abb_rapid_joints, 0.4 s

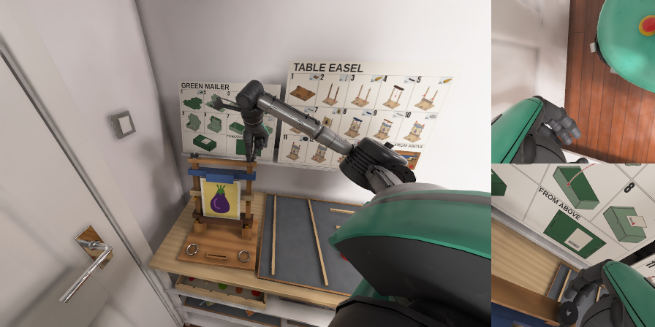R joints 71 62 -51 98 59 -110 76, 484 -370 1160, -18 18 -97, 57 -78 -25, 31, tips 14 23 125, 24 70 126, 6 69 125, -10 41 62, -22 39 56. L joints -12 9 5 33 -2 -25 -4, 4 360 482, -68 16 -72, -73 -9 67, 25, tips 15 -27 124, 21 -67 126, 4 -66 125, -12 -68 122, -27 -70 109. Torso joints 370. Base. Head -36 31. Camera 83 -53 1451, 68 -50 -53, -59 -81 1
T_ROB_R: MoveAbsJ [70.9,61.9,-50.9,98.3,58.9,-109.9,76.0], vmax, fine, tool0;
T_ROB_R: g_MoveTo 31.2;
T_ROB_R: Set_thumb [14.2,23.4,124.7];
T_ROB_R: Set_index [24.1,70.0,125.8];
T_ROB_R: Set_middle [6.1,69.3,125.4];
T_ROB_R: Set_ring [-9.9,40.8,61.6];
T_ROB_R: Set_little [-21.9,39.4,55.9];
T_ROB_L: MoveAbsJ [-12.2,9.4,5.5,32.9,-1.6,-25.3,-4.2], vmax, fine, tool0;
T_ROB_L: g_MoveTo 25.0;
T_ROB_L: Set_thumb [15.3,-26.7,124.3];
T_ROB_L: Set_index [20.9,-66.8,125.7];
T_ROB_L: Set_middle [4.2,-66.5,124.9];
T_ROB_L: Set_ring [-12.4,-67.6,121.7];
T_ROB_L: Set_little [-27.4,-69.6,109.0];
Set_torso [370.5];
Set_base [0.0,0.0,0.0];
Set_head [-35.9,31.0];

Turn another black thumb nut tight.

T_ROB_R: MoveAbsJ [66.6,70.2,-47.9,100.6,70.4,-91.4,46.4], vmax, fine, tool0;
T_ROB_R: g_MoveTo 30.7;
T_ROB_R: Set_thumb [14.4,23.4,124.7];
T_ROB_R: Set_index [24.1,70.1,125.8];
T_ROB_R: Set_middle [5.8,69.9,125.4];
T_ROB_R: Set_ring [-9.9,40.6,65.0];
T_ROB_R: Set_little [-21.5,39.3,58.8];
T_ROB_L: MoveAbsJ [-11.8,9.4,5.4,32.1,-1.7,-24.9,-4.1], vmax, fine, tool0;
T_ROB_L: g_MoveTo 25.2;
T_ROB_L: Set_thumb [15.4,-26.4,124.3];
T_ROB_L: Set_index [20.9,-66.7,124.9];
T_ROB_L: Set_middle [4.1,-65.8,124.9];
T_ROB_L: Set_little [-27.3,-70.2,109.2];
Set_torso [371.3];
Set_base [-0.1,0.0,0.0];
Set_head [-35.8,31.1];
